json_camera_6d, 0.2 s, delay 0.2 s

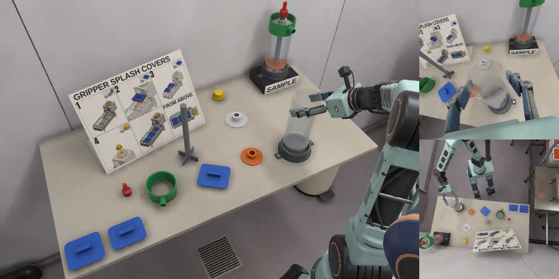R 304 -110 1110, -52 0 86, 73 -52 44, 89. Camera 999, -1 -65 -76
{"arm": {"position": [0.304, -0.110, 1.110], "rotation": [-0.447, -0.853, -0.270, 0.731, -0.522, 0.439], "gripper": 0.089}}

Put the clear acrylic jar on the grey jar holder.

{"arm": {"position": [0.309, -0.107, 1.116], "rotation": [-0.440, -0.857, -0.269, 0.739, -0.515, 0.434], "gripper": 0.074}}
